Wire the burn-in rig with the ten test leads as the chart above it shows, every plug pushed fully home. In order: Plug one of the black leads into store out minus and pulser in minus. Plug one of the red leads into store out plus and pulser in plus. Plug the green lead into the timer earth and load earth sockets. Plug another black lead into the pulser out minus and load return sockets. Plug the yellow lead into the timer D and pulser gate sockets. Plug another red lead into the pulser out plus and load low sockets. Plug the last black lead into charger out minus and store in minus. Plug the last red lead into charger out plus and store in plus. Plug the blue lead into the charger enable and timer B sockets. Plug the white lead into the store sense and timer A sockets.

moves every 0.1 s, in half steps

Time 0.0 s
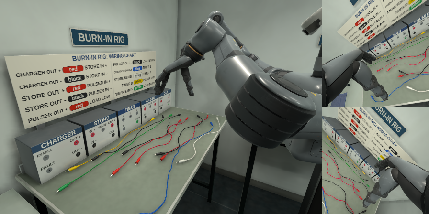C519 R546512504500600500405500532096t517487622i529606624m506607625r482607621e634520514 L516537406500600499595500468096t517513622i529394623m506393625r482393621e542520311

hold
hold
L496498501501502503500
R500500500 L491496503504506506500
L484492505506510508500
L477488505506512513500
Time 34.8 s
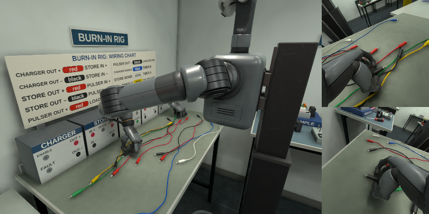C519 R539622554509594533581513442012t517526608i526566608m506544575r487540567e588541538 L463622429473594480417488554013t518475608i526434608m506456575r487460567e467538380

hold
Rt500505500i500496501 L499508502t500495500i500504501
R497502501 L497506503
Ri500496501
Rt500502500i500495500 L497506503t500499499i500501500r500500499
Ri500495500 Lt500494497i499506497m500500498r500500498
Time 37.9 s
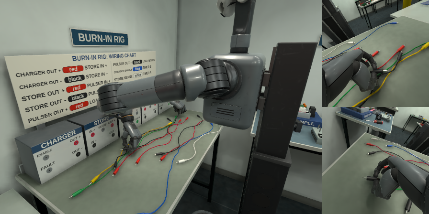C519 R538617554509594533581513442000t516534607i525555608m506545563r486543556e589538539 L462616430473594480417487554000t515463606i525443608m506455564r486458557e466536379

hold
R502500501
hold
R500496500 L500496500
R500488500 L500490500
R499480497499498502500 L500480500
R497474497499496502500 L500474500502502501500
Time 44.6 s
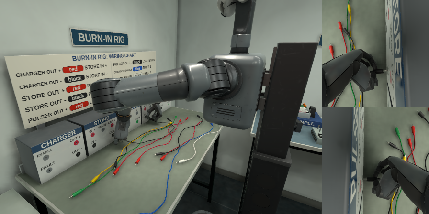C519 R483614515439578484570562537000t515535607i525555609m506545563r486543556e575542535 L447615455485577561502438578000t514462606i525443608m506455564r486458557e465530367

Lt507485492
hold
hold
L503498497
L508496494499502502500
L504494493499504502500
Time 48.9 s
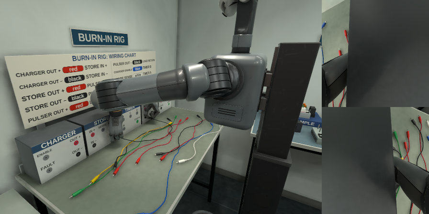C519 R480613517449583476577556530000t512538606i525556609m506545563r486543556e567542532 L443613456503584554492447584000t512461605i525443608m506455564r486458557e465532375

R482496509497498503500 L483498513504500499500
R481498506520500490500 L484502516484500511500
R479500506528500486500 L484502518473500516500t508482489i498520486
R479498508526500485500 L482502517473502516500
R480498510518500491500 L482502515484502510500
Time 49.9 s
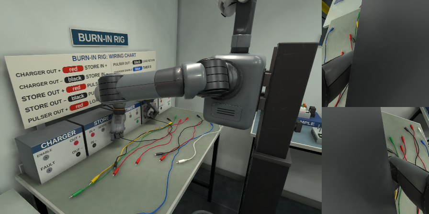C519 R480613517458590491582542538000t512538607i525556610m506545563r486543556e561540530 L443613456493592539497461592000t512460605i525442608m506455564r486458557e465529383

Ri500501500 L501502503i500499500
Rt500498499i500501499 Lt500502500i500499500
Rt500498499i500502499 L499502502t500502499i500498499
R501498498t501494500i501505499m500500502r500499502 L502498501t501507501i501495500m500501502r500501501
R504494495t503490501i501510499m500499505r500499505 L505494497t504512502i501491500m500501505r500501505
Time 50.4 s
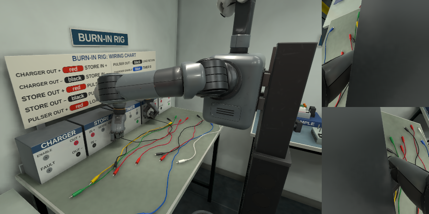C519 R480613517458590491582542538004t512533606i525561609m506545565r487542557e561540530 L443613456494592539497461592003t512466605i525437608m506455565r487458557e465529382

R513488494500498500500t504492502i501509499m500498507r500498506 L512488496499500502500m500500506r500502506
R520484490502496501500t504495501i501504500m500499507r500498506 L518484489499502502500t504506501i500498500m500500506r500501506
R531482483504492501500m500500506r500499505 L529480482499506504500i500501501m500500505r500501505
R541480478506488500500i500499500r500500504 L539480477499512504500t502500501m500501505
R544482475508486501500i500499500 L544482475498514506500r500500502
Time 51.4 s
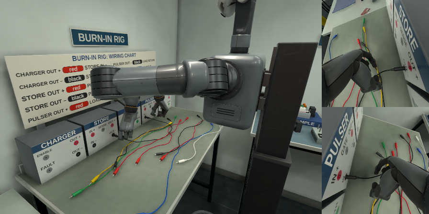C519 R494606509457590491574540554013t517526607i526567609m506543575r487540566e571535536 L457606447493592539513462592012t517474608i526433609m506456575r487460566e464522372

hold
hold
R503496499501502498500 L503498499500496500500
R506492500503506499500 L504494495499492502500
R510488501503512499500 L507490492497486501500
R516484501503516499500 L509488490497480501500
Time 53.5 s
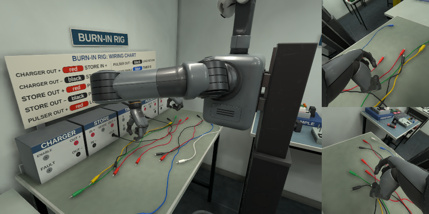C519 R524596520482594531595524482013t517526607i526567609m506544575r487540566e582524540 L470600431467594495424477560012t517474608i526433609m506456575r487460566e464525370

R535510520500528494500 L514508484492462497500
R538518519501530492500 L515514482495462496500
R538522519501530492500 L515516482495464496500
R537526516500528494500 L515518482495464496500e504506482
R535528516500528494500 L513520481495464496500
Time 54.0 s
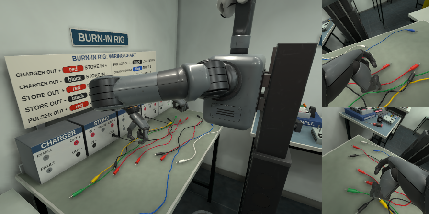C519 R535601525498594534588518456013t517526607i526567609m506544575r487540566e588525541 L474604425475594478407482531012t517474608i526433609m506456575r487460566e465528366

R534530513500528494500 L513522481496464494500
R532530513500526494500 L512522483496466494500
R528524511499522496500 L509518484497472497500
R522520509499518497500 L508514488499478497500
R515514507499514497500 L507508492499484497500
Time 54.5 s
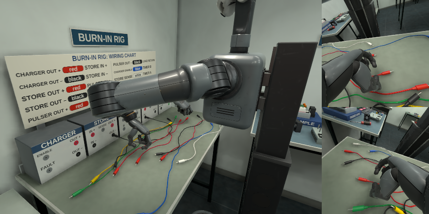C519 R543608528510594533576514437013t517526607i526567609m506544575r487540566e593527541 L477609420486594469401486503012t517474608i526433609m506456575r487460566e467531360

R509510503499508497500 L506506496499490497500
R504504501
L501502498500498500500
L501500498
hold
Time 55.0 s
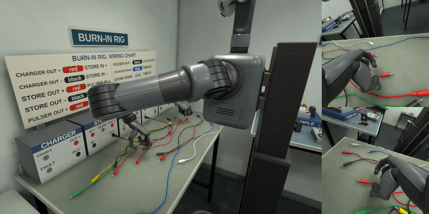C519 R545610529512594532574512434013t517526607i526567609m506544575r487540566e594527541 L478610420489594468401487498012t517474608i526433609m506456575r487460566e467532359

hold
hold
R504510508 L497510495
R508522513 L498524487
R511536518 L499536483
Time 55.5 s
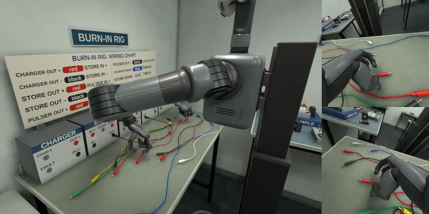C519 R546613531512594532574512434013t517526607i526567609m506544575r487540566e594528541 L478613418488594468401487498012t517474608i526433609m506456575r487460566e467533359

R513544519 L499544483
R508542513 L499542489
R504534508 L499534496
R501524503 L501524498
R500514500 L501514498
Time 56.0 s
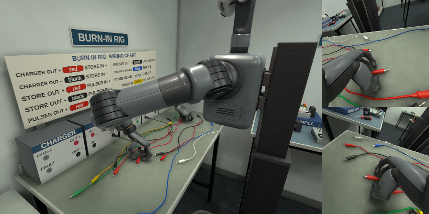C519 R548622533513594532574512434012t517526607i526566608m506544575r487540566e593532540 L478622416489594468401487498012t517474608i526434608m506456575r487460566e468537359

R500506500
L498508499
R497504501502502501500
Ri500501502 Li500498502
hold
Rt501502500i500499501 Lt500498500i500500502
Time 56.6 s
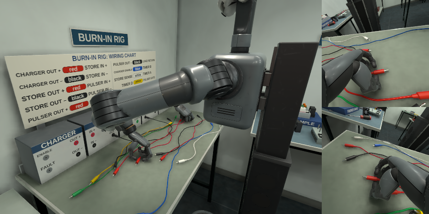C519 R548622533513594532574513434012t517526607i526565608m506544575r487540566e593532540 L478622416489594468401488498011t517473608i526435607m506456575r487460566e468537359

Rt501505500i500496501 L496506501t500495500i500503502
L493504502
R497502503i500496501 L491504501i500504501
Rt500502500i500496500 L492504499i500505500
R495504503i500495500 Lt500499499i500505500
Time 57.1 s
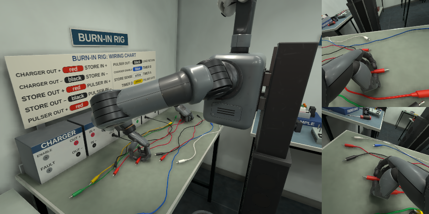C519 R548622533513594532574513434004t518531607i525561608m506544575r487540566e593532540 L477622416489594468401488498004t517468608i525439608m506456575r487460566e468537359

R497504501t500502500 Lt500498500i500504501
Rt500502500i500496501 Lt500497500i500504501
Rt500503500i500496501 Lt500497500i500504500
Rt500499500i500501500 Lt500499499i500502499
R497502503t501506497i500495497m500500499r500500499 Lt501492496i499507496m500500498r500500498
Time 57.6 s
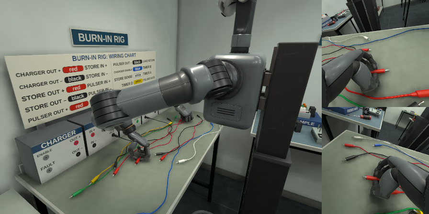C519 R548622533513594532574513434002t518532608i525558608m506544574r487540566e593532540 L477622416489594468401487498001t517467608i525443608m506456575r487460566e468537359

Rt501512494i499490493m500500497r500500497 Lt502486492i499512492m500500497r500500497
Rt502516492i499486491 Lt503484491i499514491m500500497
Rt502511495i499490495m500500497r500500497 Lt503484492i499515491m500500497r500500497
Rt502506498i499493497m500500497r500500497 Lt504485493m500500497r500500497
Rm500500497r500500497 Lt504487494i499513492m500500497
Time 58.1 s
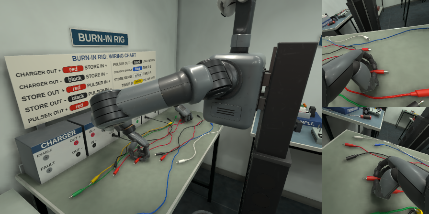C519 R547622533512594532574513434000t516535607i525556608m506544570r487540562e593532540 L477622416489594468401487498000t515464606i525444608m506456570r487460561e468537359

Rm500500497r500500497 Lt504486494m500500497r500500497
Rm500500497r500500497 Lt505485493i499515491m500500497
Lm500500497r500499497
Rm500500497r500501498 Lm500500497
hold
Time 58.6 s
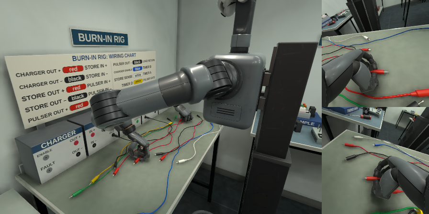C519 R547622533512594532574513434000t516535607i525556608m506544565r487541558e593532540 L477622416489594468401487498000t515464606i525444608m506456565r487459558e468537359

Lm500499498r500499499
R500498500m500501498r500501499 L500498500
R500492500 L500492500
R500482500 L500482500t504488494i499512492r500499499
R501476498500498500500 L499472502500502500500t503492497i499508496m500499499
R497468497499496502500 L499464502499506502500t503494498i499507497r500499499
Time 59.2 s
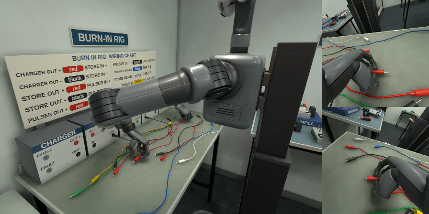C519 R547620533512594532574513434000t516535607i525556608m506545563r487542557e594531541 L477619416488594468401487498000t515464606i525444608m506455564r486458556e468535358

R493462496501492503500 L499460504501512504500
R490460492501488503500 L497458508503516505500t503493497
R486456491503484505500 L496456511503520505500
R480454489502480507500 L496458511502526507500
R479456487501476509500 L496458513503532509500
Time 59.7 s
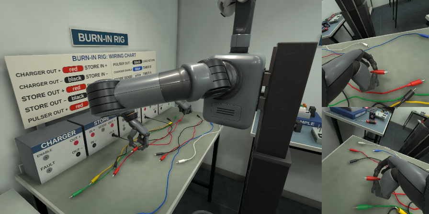C519 R543608531503594535581518445000t516535607i525556608m506545563r487542557e595525541 L476607418478594473403482515000t515465607i525444609m506454563r486457556e467529359

R477460486503472509500 L494460513504534508500
R476460484503472509500 L494462513506534508500
R472458482501472511500 L493462515506534508500
R474460483501472511500 L493464515506534508500
R473464485501470511500 L495466515506534508500
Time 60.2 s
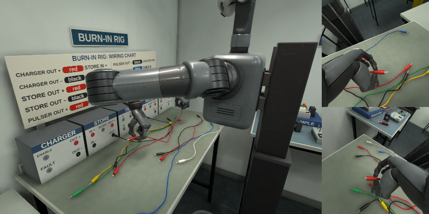C519 R536596527484592535591527468000t516535607i525556608m506545563r487542557e595520541 L473596423464593488415473545000t515465607i525444609m506454563r486457556e465523362

R473466485499470510500 L493466515506534506500
R472470482499472510500t503506497r500501499 L491470516508534507500
R471476480499472510500 L491478516508534507500
R468484477496470511500 L491486516509534505500
R468490477496470511500 L490494518509534505500
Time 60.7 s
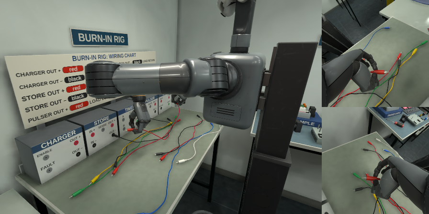C519 R527589522466590526593537494000t517534607i525556608m506545563r486543556e594517541 L471589428458591508435464567000t515465607i525444609m506454563r486457556e465518362

R468496477496472511500 L487500521509534505500
R466500474497472509500 L487504521509536503500
R465502473494470511500 L486508523512536502500
R465504473494470511500 L484510522512534502500
R466504474495472509500 L487510521510534501500
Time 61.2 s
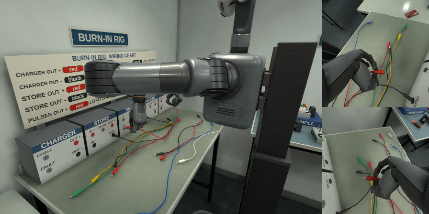C519 R517589514452587511587546518000t517534607i525556608m506545563r486543556e591518541 L467591435463587531461455581000t515465607i525444609m506454563r486457556e465517361

R466504474495472509500 L487510521510534501500e502496494
R463506477493472508500e485504499 L485512520510534501500e502494494
R461508479493472508500 L485510520511534499500
R459512482493474508500 L485510520511534499500
R458518488492476506500 L485510520509534499500
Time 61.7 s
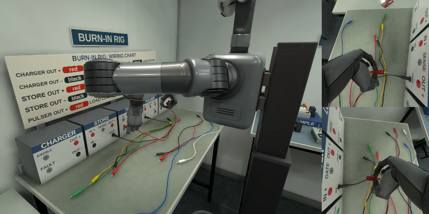C519 R506591507445583492576554537000t517534607i525556608m506545563r486543556e586520541 L464594442476584549489447584000t515465607i525444609m506454563r486457556e466517359

R457520496494480506500 L485510520509530499500
R460524499496484505500t503507497 L483512520507524498500
R463522503497488503500t503509497i499491495 L484512518505520497500
R468520506497494501500t503507497i499493496 L484510516505514497500
R477516507497496501500 L486510510504510499500
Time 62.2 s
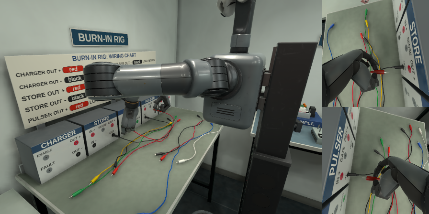C519 R495597507444581481568558544000t517534607i525556608m506545563r486543556e580525540 L460597447490581558506442581000t515465607i525444609m506454563r486457556e466519359

R485510506t503507497 L489508507
R494504504 L494506506
R497502503 L496504505500500500500
R497502501
L498500499
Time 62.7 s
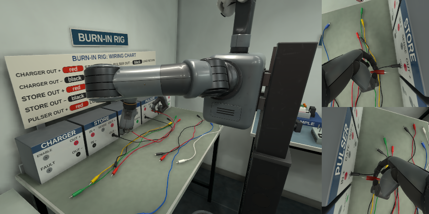C519 R493598508444580479568558545000t518534607i525556608m506545563r486543556e579526539 L458598449492580559508441581000t515465607i525444609m506454563r486457556e466520360

hold
hold
hold
hold
R492502506502500501500 L491502503502496501500
R481504513503498503500 L479506508504490499500
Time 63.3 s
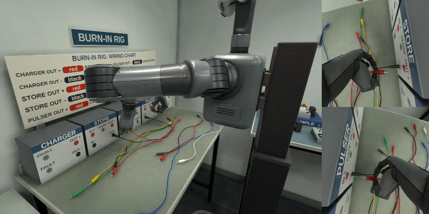C519 R491599509444580480567558546000t518534607i525556608m506545563r486543556e579526539 L456599449490580560506441580000t515465607i525444609m506454563r486457556e466520360

R470504520503496503500 L466508514505488497500
R465504524504498501500 L460508518504488499500
R470502520 L467504517504492501500
R479500514 L475500513502496501500i500507496r500500501
R487498506 L485498508
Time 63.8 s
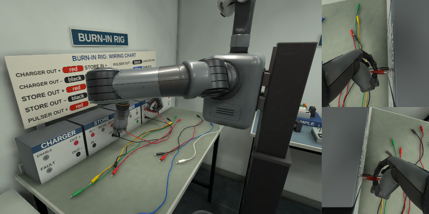C519 R484600514443580481566558547000t518534607i525556608m506545563r486543556e574527538 L448600453486578561500438579000t515465607i525444609m506454563r486457556e465522363

R494498504 L492498506
hold
R500500500499500502500 L500500500
hold
R500500500
hold
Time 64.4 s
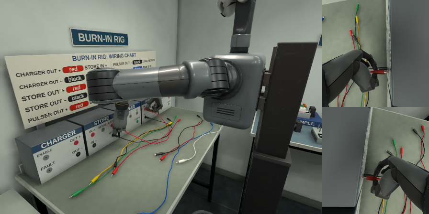C519 R483599515443580481566559547000t518534607i525556608m506545563r486543556e574528538 L447600454486578561500438579000t515465607i525444609m506454563r486457557e465523364

L500500500
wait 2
R498496506496496492500t502509496i499491494 L494494500494506487500t503491495i499509494m500501501
R495494509492494487500t502510496 L489488501490510478500t503490495
R489496509490500491500 L488490504493504483500
R487498508496506494500 L487496506495498490500t503489495i499510494
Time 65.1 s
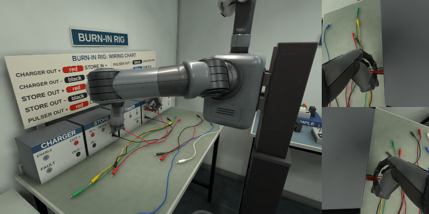C519 R482599516449582476569557545000t517535607i525556608m506545563r486543556e572528537 L445599454497582557496443582000t515465607i525444609m506455564r486457557e465523366

R487498508504508493500 L489498509491494497500
R485498506512508489500t504510495i499489493 L488498511484492505500t504488495i499512493
R484500505520506485500t505513494i499487492 L488502511477494513500t505486493i499514491
R481500506527504482500t505515493i499485490 L487502513472498516500t506484492i499516489
R484500505529502482500t506517491i499483488 L492502512471500518500t506482490i499518487
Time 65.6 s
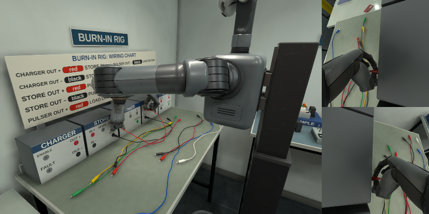C519 R480599517459591492578539549000t516536606i525556608m506545563r486543556e561527533 L443599455488591539496460592000t514463606i525444609m506455564r486457557e464522378

R487498502526502485500t506518490i498481486 L494500511476500515500t507481489i499520485
R488502504504502499500t507520489i499479484 L491502510497500503500t507480488i498521484
R489504507481500513500 L489506507518500489500
R490502511471498518500t507519489 L486504504530500485500t507481489
R490500511468498519500 L484500503533502483500
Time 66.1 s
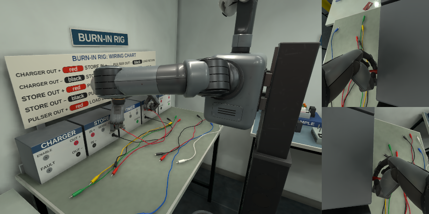C519 R480599517456589488577544547000t515537606i525556608m506545563r486543556e562527534 L443599455491589544494455589000t513462606i525444609m506455564r486457557e464523377

R489498513470500520500 L484498503531502483500
R487496513476500515500 L484496505525500487500
R484496510497500503500 L486498510504500499500
R483498507518500491500 L487500513484500511500
R480498508528500486500 L485500514473500516500
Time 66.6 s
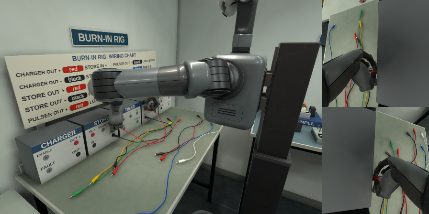C519 R480599517453586482575550543000t515537606i525556608m506545563r486543556e566528535 L443599455494586550492450586000t513462606i525444609m506455564r486457557e464524372

R480498508528500486500 L485500514473500516500
R480498508518500491500t506519489i498480486 L484500511484500511500
L484500511
hold
R482498509
R484498510t506514492i499484489 L484500510t507486492i499517489
